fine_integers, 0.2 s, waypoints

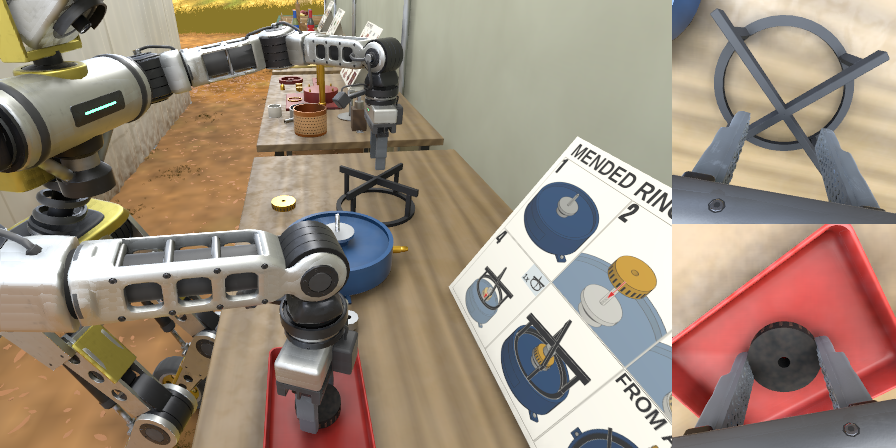R 551 -279 19, 0 0 -100, 6 100 0, 51. L 550 252 123, 0 0 -100, -30 95 0, 56. Base. Camera 644 -583 458, -19 84 -51, 98 22 -1
55144,-27932,1907,-974,-31376,10,5105,54960,25195,12265,4836,-31024,-5,5586,0,0,0

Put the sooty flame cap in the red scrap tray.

55144,-27931,1807,-978,-31386,6,6606,52222,24797,12065,4851,-31032,-3,7786,3,-1,0
